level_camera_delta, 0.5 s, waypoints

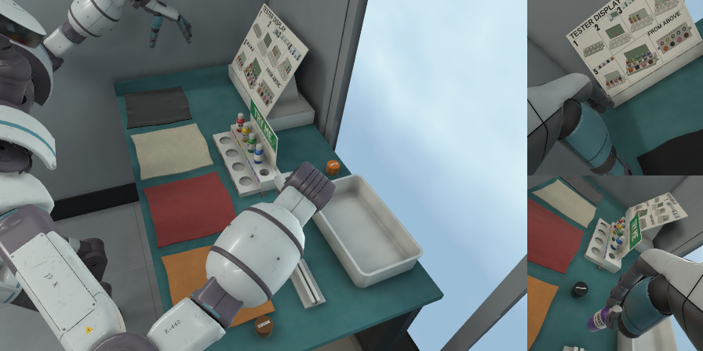R 94 782 652, 11 99 4, -16 -2 99, 8, tips 20 42 154, 30 70 156, 6 71 154. L -338 729 1467, 0 100 0, -93 0 -38, 119, tips 21 13 152, 30 -130 154, 6 -130 154. Base. Camera 968, 3 70 71, 100 -4 0

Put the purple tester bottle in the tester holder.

R455505702502476500492t505517495i499489495m500497499 L500500500500500500500 B500500500
